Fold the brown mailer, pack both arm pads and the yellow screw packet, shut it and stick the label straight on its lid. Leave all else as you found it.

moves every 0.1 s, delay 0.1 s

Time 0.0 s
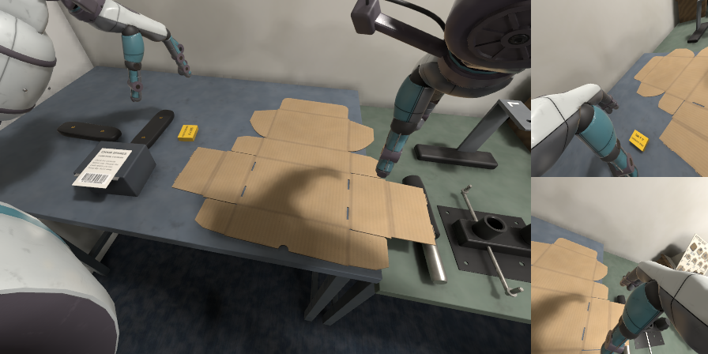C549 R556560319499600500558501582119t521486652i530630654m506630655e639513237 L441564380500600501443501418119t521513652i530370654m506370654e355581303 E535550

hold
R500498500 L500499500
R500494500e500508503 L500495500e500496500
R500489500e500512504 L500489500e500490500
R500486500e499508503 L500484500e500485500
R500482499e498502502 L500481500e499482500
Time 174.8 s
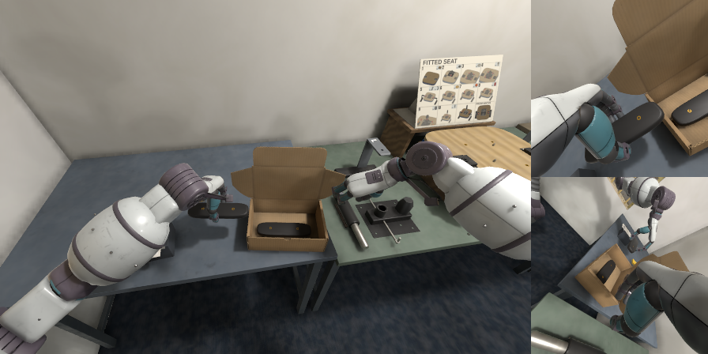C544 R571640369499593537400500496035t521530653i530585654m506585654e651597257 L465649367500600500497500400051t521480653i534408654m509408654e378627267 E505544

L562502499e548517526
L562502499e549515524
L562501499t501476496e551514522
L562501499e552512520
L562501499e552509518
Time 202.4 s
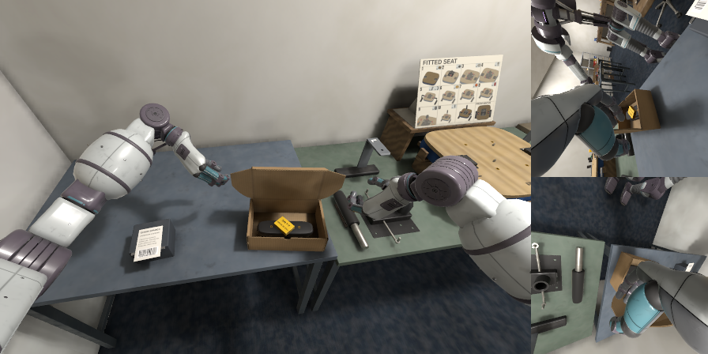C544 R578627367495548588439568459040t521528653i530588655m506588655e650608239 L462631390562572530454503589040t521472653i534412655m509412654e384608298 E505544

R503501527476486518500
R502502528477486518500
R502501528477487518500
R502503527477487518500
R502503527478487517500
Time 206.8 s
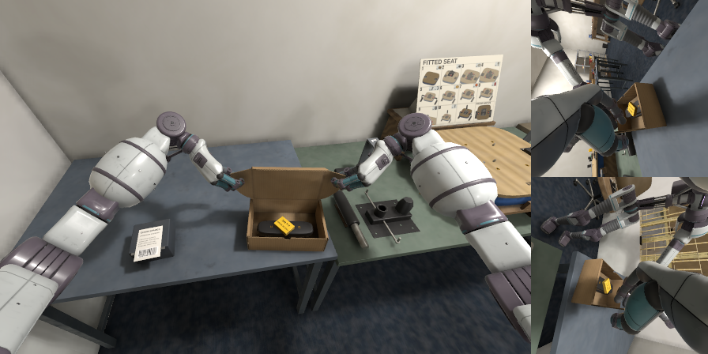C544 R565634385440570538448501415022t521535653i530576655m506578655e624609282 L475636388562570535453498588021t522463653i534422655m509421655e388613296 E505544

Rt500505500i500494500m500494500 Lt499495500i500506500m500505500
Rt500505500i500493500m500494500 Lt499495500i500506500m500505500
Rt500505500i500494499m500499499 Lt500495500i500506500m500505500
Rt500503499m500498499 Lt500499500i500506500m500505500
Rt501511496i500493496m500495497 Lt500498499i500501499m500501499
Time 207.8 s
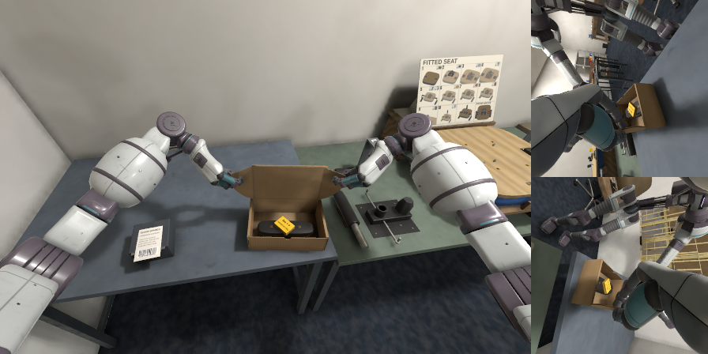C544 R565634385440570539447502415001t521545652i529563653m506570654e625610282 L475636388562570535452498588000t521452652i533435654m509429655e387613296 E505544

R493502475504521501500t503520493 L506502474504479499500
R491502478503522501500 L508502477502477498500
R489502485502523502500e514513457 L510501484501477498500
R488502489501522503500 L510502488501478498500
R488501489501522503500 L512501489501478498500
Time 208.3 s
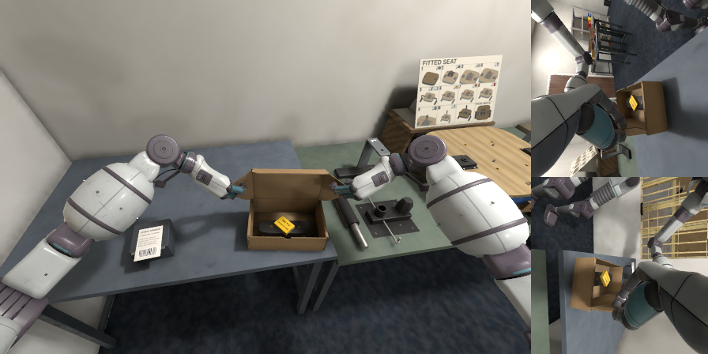C544 R562635376458567561421505439000t522545652i530562653m506568654e634618259 L477636379546568558424495565000t521452652i533436654m508431654e376619277 E505544

R486502489500522502500 L513501488500478498500
R486501491500522502500 L514501490500478498500
R486501493501522502500 L514500492501478498500
R485501495501522502500 L515501494501478498500
R483501496501521502500 L517500495501478498500e529531484
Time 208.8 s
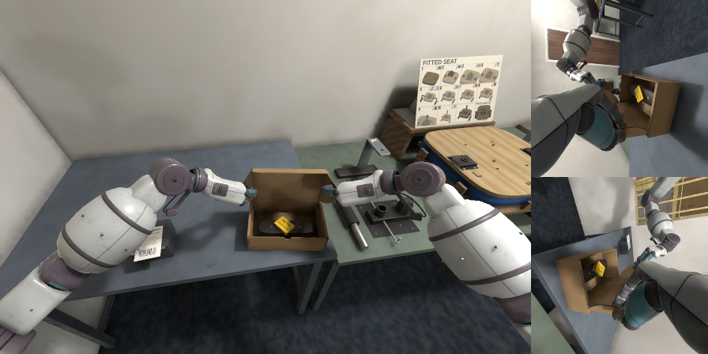C544 R557635372483566573403502475000t522545652i530562654m506568654e636624244 L483637374521566572405497531000t521452652i533435654m508432654e375625266 E505544

R482501497501521502500 L518500497501477498500i498508496m500509495e540537484
R482502498501521501500 L517501497501478498500e546538484
R484505495504519501500 L515503495503481498500e543534478
R487509491507515501500i499487494m500497498 L511507491507485498500
R493515484512508500500 L505513485513491499500
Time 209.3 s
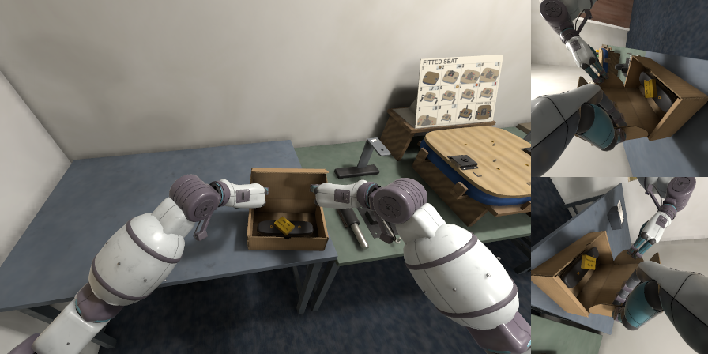C544 R549635370509564576401499512000t522545652i530562654m506566653e624635237 L490637372496565576400501493000t521452652i532435654m509433653e394642257 E505544

R498521480516502499500 L501519480517497500500t501481493i499510496m499508496
R500526479518499499500 L499524479519501501500
R500528481519498498500e500502448 L499526481519502501500
R501530484518497497500e504497456 L498528484518502501500
R501530486516497497500 L498528486517503501500
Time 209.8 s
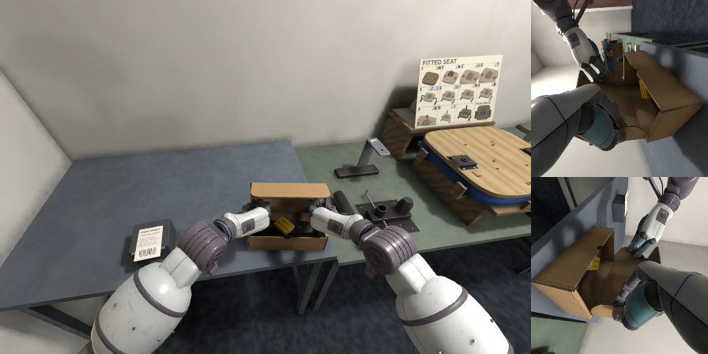C544 R548643362513541590402494517000t522545652i531562654m506566652e620641213 L491645364492541591401506489000t522452652i533434654m509433653e396649232 E505544

R502522492510498498500i498486493m500499500 L498520491511502501500
R501511498504499499500
R500504501
hold
Lt501486495i498508497m499505498
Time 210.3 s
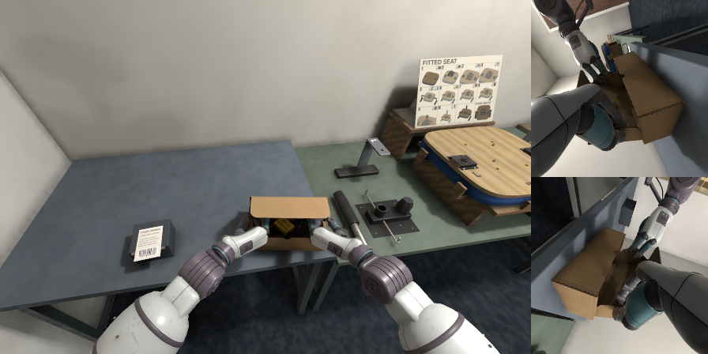C544 R548650358511525596401493513000t522546652i531563654m506566653e623639204 L490651360494525597401506492000t521452652i533435654m509433653e396649220 E505544

L500502500t500495498i499503499m500502499
L501501499t500501500i500499500m500499500
hold
L501500498500499500500i500499500m500499500
L500500497t501500500i500498500m500499500
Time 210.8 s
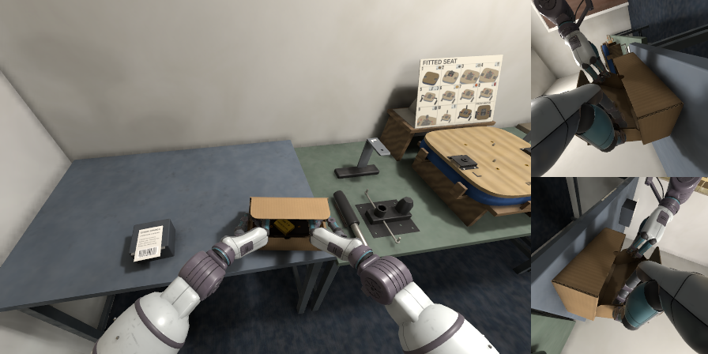C544 R548650357511525596401493513000t522546652i531563654m506566653e623639204 L490652359494526596401506492002t521455653i533434654m509432653e396649219 E505544

L500499496t501502500i500497500m500497500
L500497489t501506499i500491500m500493500
L500495480499501501500t500511500i501488501m500489501
L497493473t500514500i500487501m500489502
L494492473499501500500t500508500m500492501
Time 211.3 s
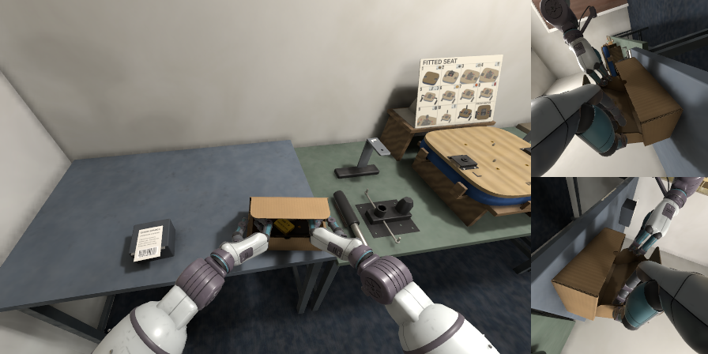C544 R548650358511525596401493513000t522546652i531563654m506566653e623639204 L490650353494526596400505492020t521463653i534423654m509422654e396649215 E505544

L495496483499501500500t500502500i500496500
Ri498484493m500499500
hold
hold
L479500499496499497500t500502500i500497500m500498500
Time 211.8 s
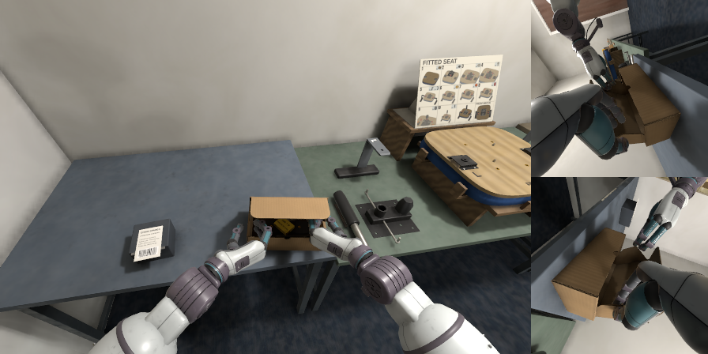C544 R548650357511525596401493513000t521546652i529563654m506566653e623639204 L489649347495527596400505493031t521468653i534417655m509417654e392646209 E505544

L458499499491498493500t500505500i500494500m500494500
L450497502486498490500t500508500i500491500m500491500e451469505
L455495507483498488500t500510500i500490500m500489500e455469513
L470489509479497487500t500511500i500489500m500489500e464474523
L484482510476496486500t500512500i500489500m500489500e474480532
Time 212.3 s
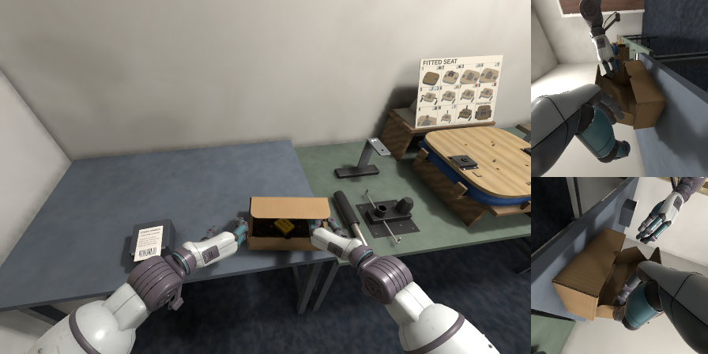C544 R549650357511526596401493513000t521546652i529563654m506566653e624639204 L469648348498548588403519487051t521477653i534406655m509406654e375635211 E505544

L495478510473496485500e482486539
L499478510472497484500e487488543
L501477511471497484500e491490544
L501477512471497484500e495490543
L502477512471497484500e498491540
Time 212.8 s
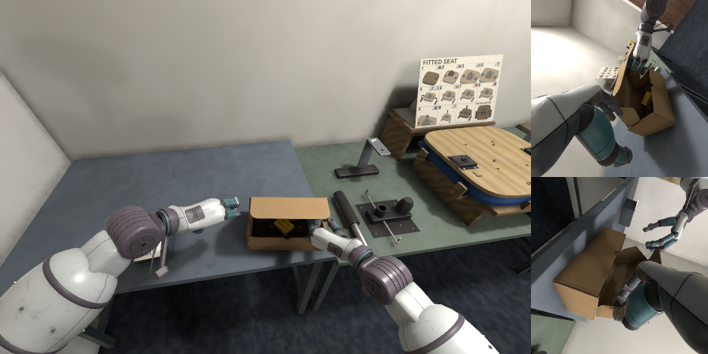C544 R548650357511526596401493513000t521546652i529563654m506566653e623639204 L468637351512583554412534467070t521487653i534397655m509397654e365626231 E505544

L502479511471497484500e501493537
L501479511471497483500e504496534
Ri500484492m501500500 L501480511472497483500
L503480511473496485500
L507482510473494487500
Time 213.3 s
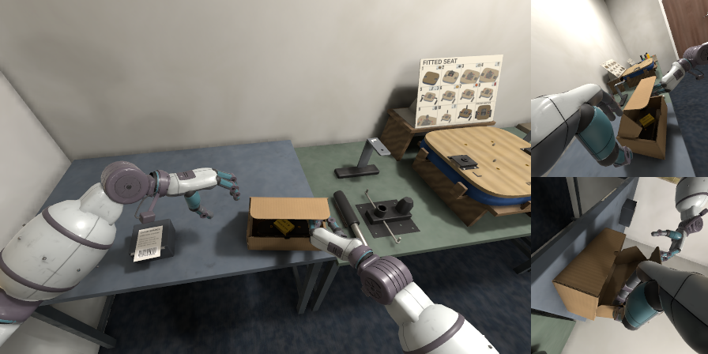C544 R548650357511526596401493513000t522545652i532562654m506566653e623639204 L469626355538592509426536443070t521487653i534397655m509397654e366623250 E505544

L517484509476490492500
L527487507479486498500
L539488504483482506500
L547490502485479511500e533505544
L552492501487476514500e546507551
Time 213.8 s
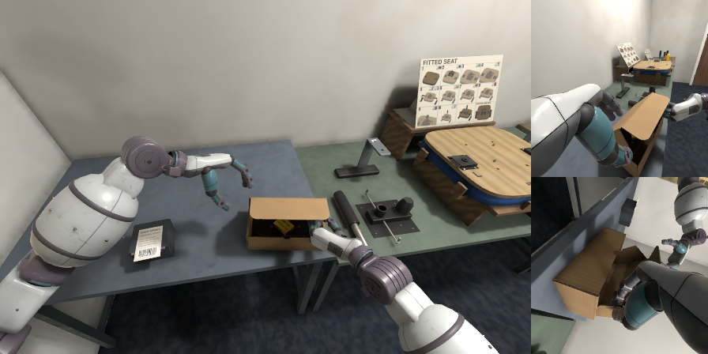C544 R548650357511525596401493513000t523545652i535562653m507567653e623639204 L483619357544588483445512417070t521487653i534397655m509397654e374623267 E505544

Rt502519493i494484492m499500500 L554495501488475515500
L549499501490477513500
L543504501493479509500
L534512500496482506500
L527517499498485503500
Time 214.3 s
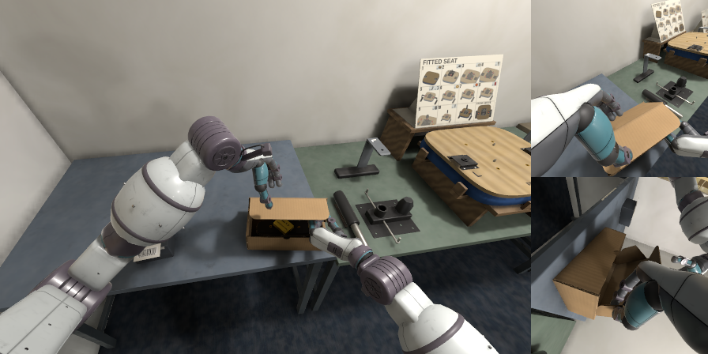C544 R548650357511525596401493513000t523545652i534562653m506567654e622639204 L507619358533592481483486402070t521487653i534397655m509397654e399627290 E505544

L519520499500489501500
L513520499500493500500
L506519499500496500500
Rt503519493i494483491m500499500 L502517499
L500510500
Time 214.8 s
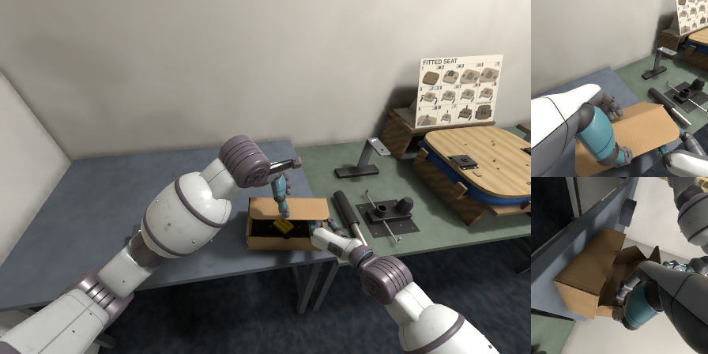C544 R548650357511526596401493513000t523545652i534562653m506567654e623639204 L515629357534593485499484401070t521487653i534397655m509396654e410632290 E505544

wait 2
Lm499502500
Rt502515495i496485493
R500500500t501505499i498496498 Lm499503501
R500500499t500499500i501500500m500501500
R500499499500499499500i501500500 L499502499
R500498496t500499500i501500500m500501500
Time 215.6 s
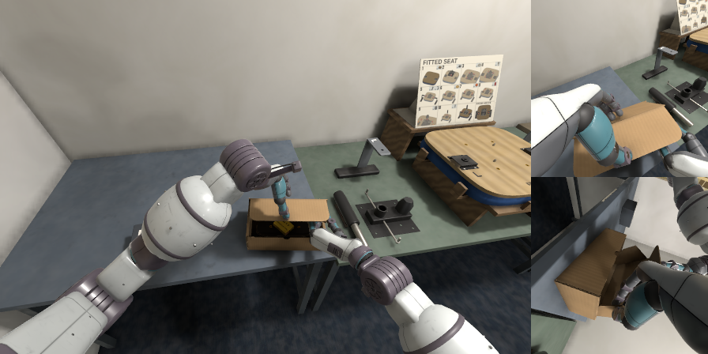C544 R548650357511526596401493513001t523544652i533563654m506567654e623639204 L515630358534593486499485401071t521488653i534397655m509396655e410633288 E505544

R500496485500498499500i500501500m500502500
R501494473499498499500t500498499i500503499m500504500 Lm499502500
R506492471497500499500t500493500i500511500m500509500
R515493477493502499500t499489500i499518500m500512500
R532495492485506499500t499490501i499516501m500511501e508492493 Lm500502499
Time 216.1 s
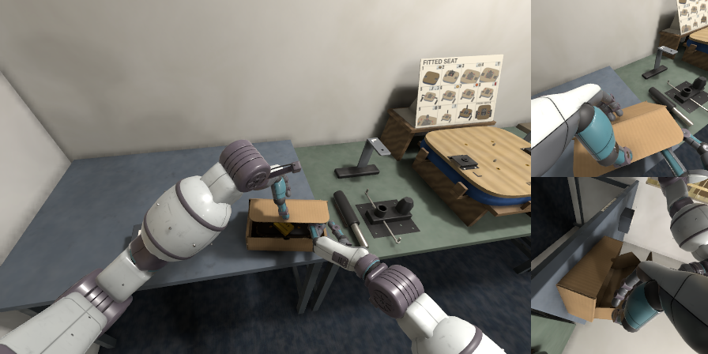C544 R549648348509527596401495511009t523541652i534567653m506572654e627635197 L515630357534593485498485401070t521488653i534397655m509397655e410633288 E505544

R546497507478509500500i497509501e512492512
R546498521475508503500t500499501e520487534
R539499531474505508500t500501500m500501500e524484550
R526497541475501514500i499500500e510494559 L501501501500500500500
R513497546476497519500e500499565 Lm500501500
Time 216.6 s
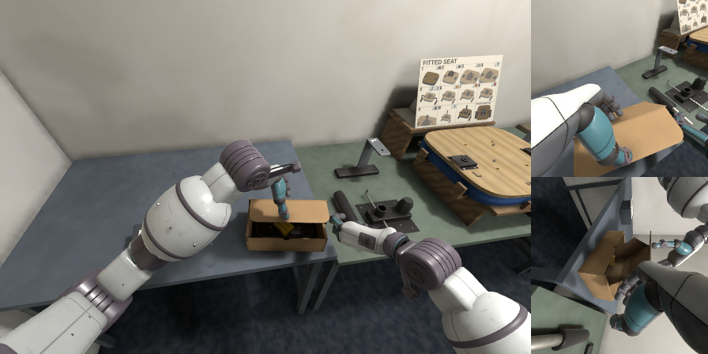C544 R569648352516560578403497522031t522532653i531583655m506583655e636628207 L515630358534593485498485401070t521488653i534397655m509398654e410633289 E505544

R503495550478494522500e494499570 Lm500500501
R499496552479493522500e488498573
R491500550479492519500 Lm500499500
R482503547479491515500
R470507543480488509500
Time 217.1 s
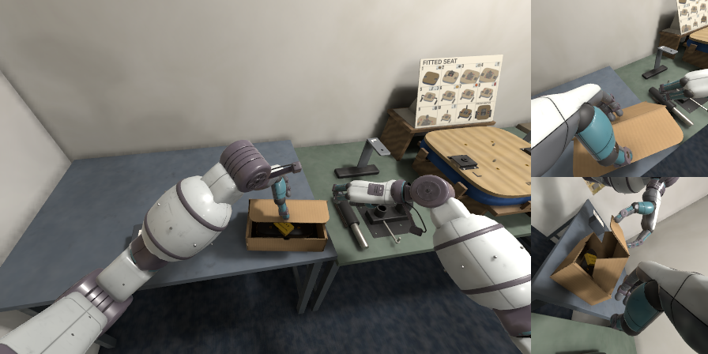C544 R569648376483586547406471518030t522533653i530583655m506583655e631628243 L515631358534593486499485401070t521488653i534397655m509397655e410633288 E505544

R462512539481486505500 L499500500
R457515534482485502500 Lt501499501
R456518528484486501500
R458520519489489502500
R464522511493493503500
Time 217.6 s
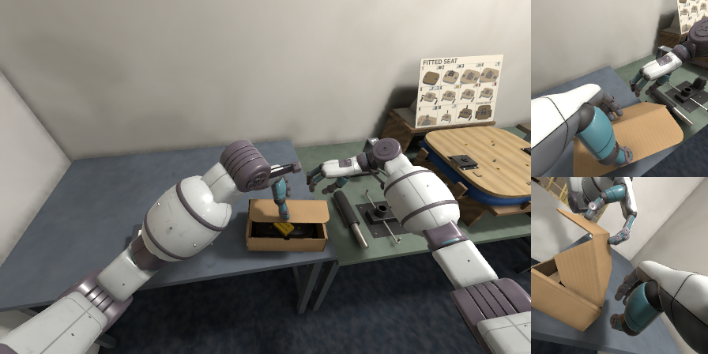C544 R549654394466593509406465505030t522533653i530583655m506583655e610621283 L515631358534593485499485401070t522488654i534397655m509397654e410633288 E505544

R470523503497497504500
R475521498499499505500 Lt499500499
R482519492500500504500
R490513489
R496507491
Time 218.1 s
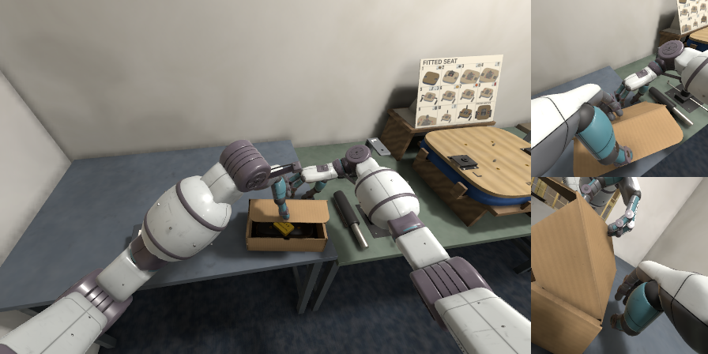C544 R534665395458591500409458501030t522533653i530583655m506583655e597623290 L515631358534593485498485401070t522487653i534397655m509396654e410633288 E505544

R499503496
hold
hold
hold
hold
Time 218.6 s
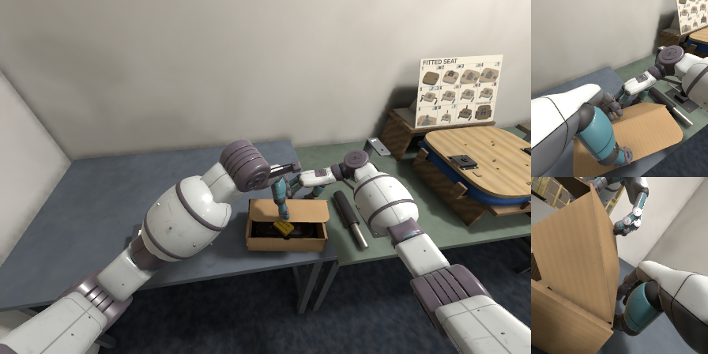C544 R533667393458591501409458501030t522533653i530583655m506583655e597625288 L515630358534593485498485401071t521488653i534397655m509396654e410633288 E505544

R499500498 L500505498509500500500
R499500496500501501500 L499509498517501500500t500500501m501501501
R499500495 L499513498520501499500
R499499496 L499514501518500499500m500501500
R499499497 L500517505513500499500m499500499
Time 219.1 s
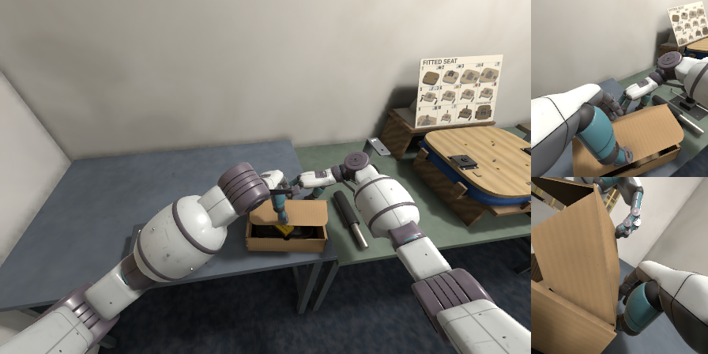C544 R532667391457590501410457502030t522533653i530583655m506583655e597626286 L515634358534594506498507400071t522488654i534397655m510397655e405636282 E505544

L501518510507500499500t499499500
Ri500501500 L501519513500500500500m500499500
L501519515495500500500e501497506
L501519513494500500500t500498499
L500518510495500500500
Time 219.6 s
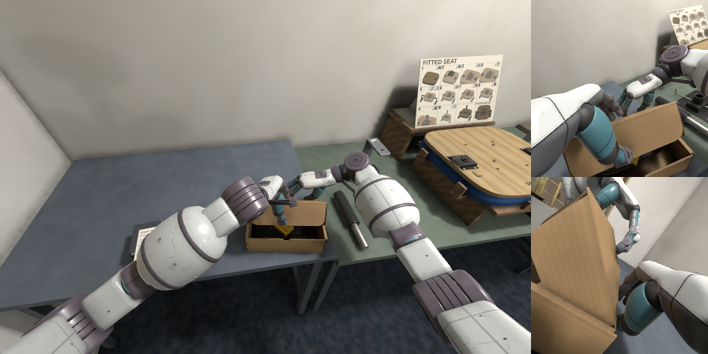C544 R532667391457590501410457503030t522533653i530583654m506583655e598626286 L515643364534593508498510401072t521489654i534397655m509397654e403637277 E505544

L500513505t500496500
L500506502t499496500
Lt499495500
Lm500502500
L500503499501500500500
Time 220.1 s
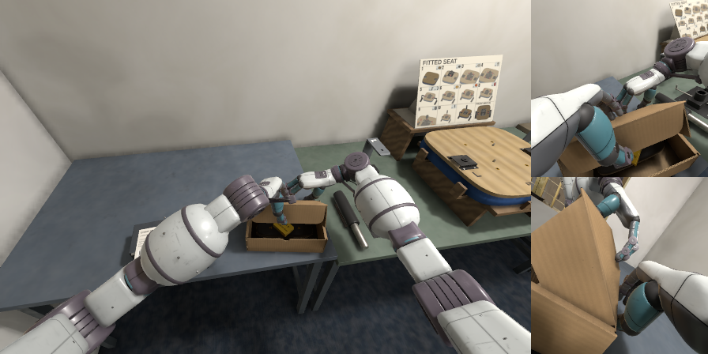C544 R532667391457590501410457503030t522533653i529583654m506583655e598626286 L515647366534594505497507400072t522489653i534397655m509395654e403637278 E505544

L500509494506501500500t498495500m499502500
L500514489511501500500m499503500
L500516485511501499500
Ri501501501 L500515485507500499500m499505500
L500513486499500500500m499508500
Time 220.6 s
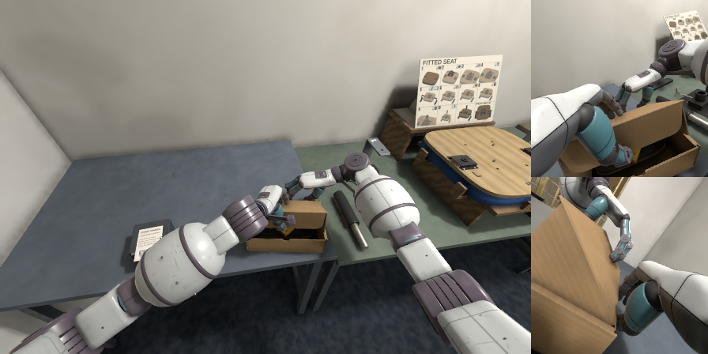C544 R532667391457590501410457502030t522533653i530583654m506583655e598626286 L515651362535592518496521402073t521487653i534397655m509391655e400640270 E505544

L500511487492500500500t500495500i500501500m499503500
L500508488487501500500t501492500i500503500m499506499
L500507489485501501500t501493500
Ri500499499 L501507492485500501500m499511500e504496514
R500500501 L501508495486500501500t501493500i500502500m499514500
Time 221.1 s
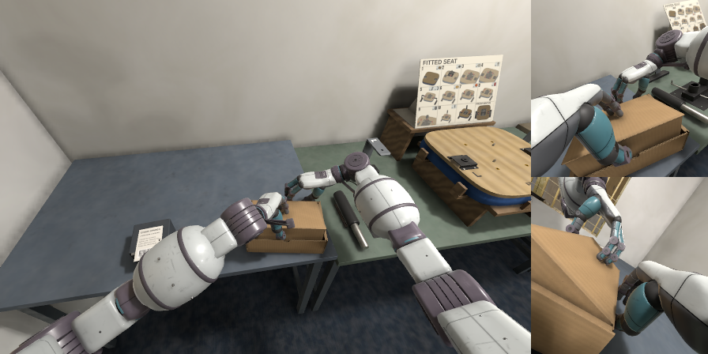C544 R532667391457590501410457502030t522533653i530584655m506583655e598626286 L515654356534594506496508400077t521487653i534399655m510380654e400640269 E505544

L501508498486500501500t501492500m499515500
Ri499500500 L501507499486500500500t501491500i500502500
L501504500491500500500t500506500i500496500m499509501
Lm499507501
L500501498498500500500m499506501
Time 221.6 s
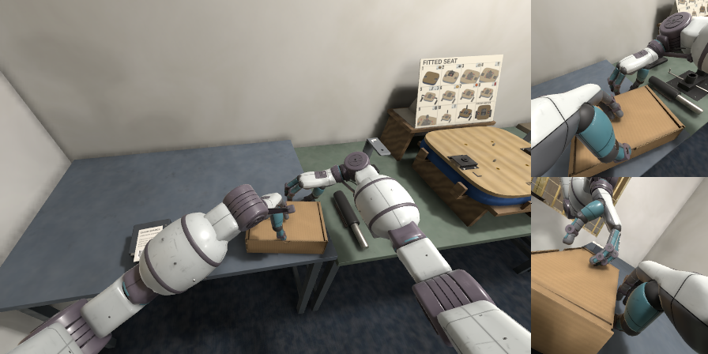C544 R532667391457590501410457502030t522533653i530583655m506583655e598626286 L515656355534594490496491400066t521483653i534399655m510394654e402639274 E505544

L500502498m499505501
hold
R500499501t500501500i500498500m500498500 L499500499t500498500i500502500m500503500
R501492506500500499500i500499500m500499500 L493491496t500494500i500505500m500505500
R504483511500500498500t500508499i500494499m500497499 L485480493501499500500t500491500i500509500m500508500
R510475509500500496500t500502500i500499500m500499500 L474475490505497499500t500489500i500510500m500509500
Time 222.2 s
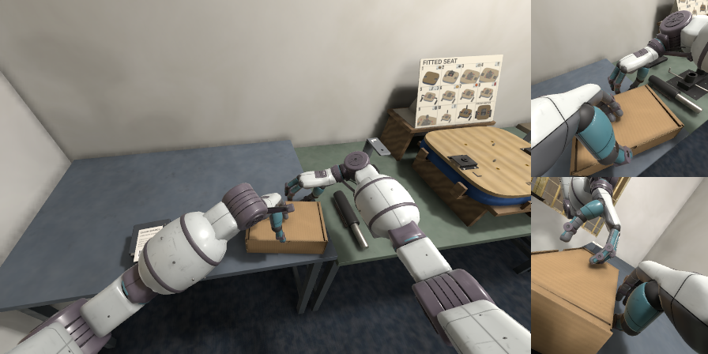C544 R532666391458591501409458502028t522533653i529582655m506582655e597626286 L513655354534593489496490401065t521485653i534399655m509401655e401639274 E505544

R515476501500500493500t500504499i500496499m500497499 L464481486509494499500t500489500i500511500m500510500
R519476496500501491500t501511497i500492498m500495499 L454490482514491498500t500491500i500505500m500506500e454494455
R519476493500501491500t500498501i500501501m500500501 L447494480518489498500t500498500i500505500m500505500e448491440
R517481490499501491500m500502501 L446498479519488498500t500497500i500503500e450488433
R513484488499501491500 L449499481519488498500t500497499m500503499e453482437
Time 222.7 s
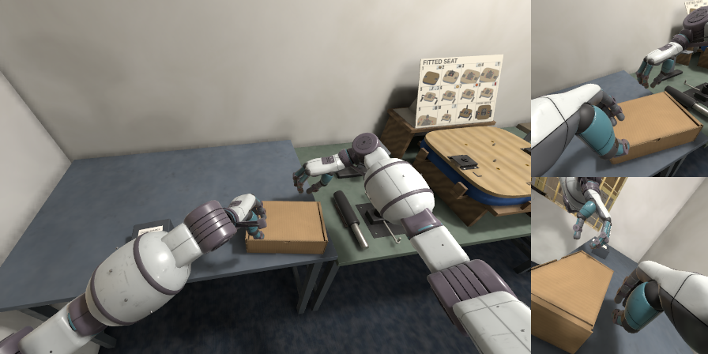C544 R540653393469595501405469503013t522543651i529575653m506578654e605620288 L494646347536593512508509401039t521472653i534411655m509413655e382635257 E505544

R511488486499502491500i500502500 L452501482518489498500t500499500m500501500e460480438
R509491482499502491500 L454502483517490498500t500499500e469482437
R507493480499502491500e521495488 L455501484517490498500e479484436
R507494477499503490500 L454502482517490500500e484484436
R507492475499504489500 L451503481516490503500e488482437
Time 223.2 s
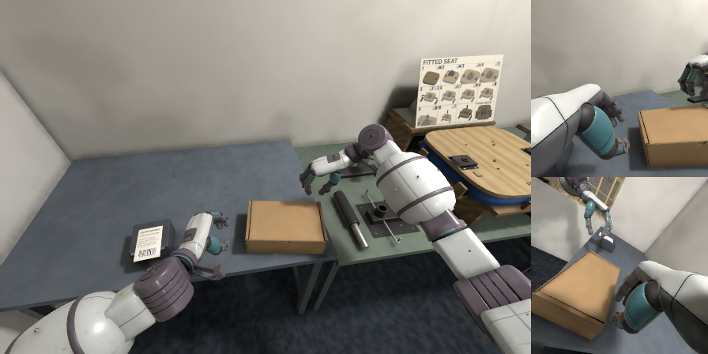C544 R547647384486599501401486507025t522535653i529581655m506581655e616617283 L468645339534582546527539412035t521470653i534414655m509415655e363625224 E505544

R506495476499504490500 L447505480515490506500e491480439
R504497486499502494500 L444508480513490510500e492478445
L443511478511491515500e491475454
L442513479508492520500e489472464
L442515479506492523500e488471472
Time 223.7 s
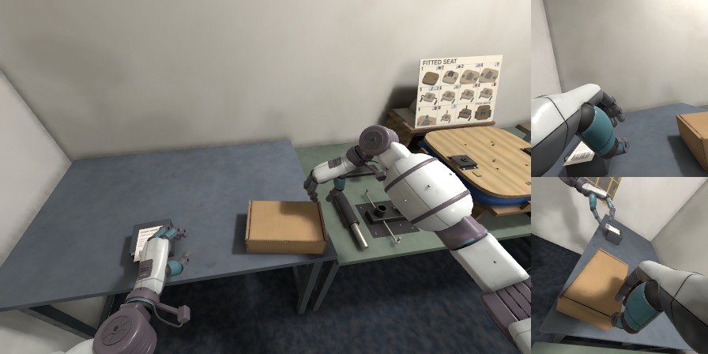C544 R550645375500600501401500512025t522535653i529581655m506581655e623615279 L440647330515570569532563429035t521470653i534414655m509415655e356613195 E505544

L443514479505492524500e489472478
L450513480503493521500e491476482
L470508488502495513500e496488490
Le501499496
L499501500
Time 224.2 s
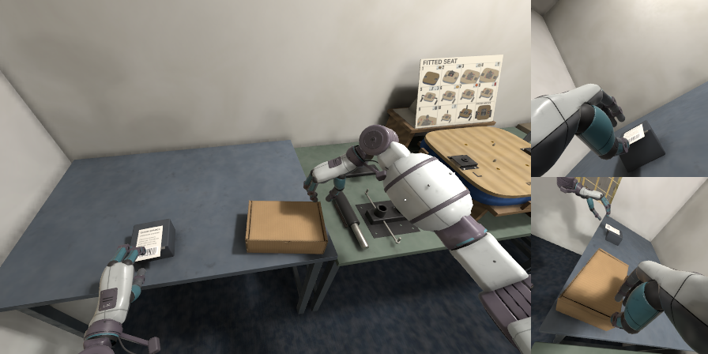C544 R550645375499600500401499511025t522535653i529581655m506581655e623615279 L414652321484564575515576437035t521470653i534414655m509415655e351599185 E505544

hold
hold
hold
hold
hold
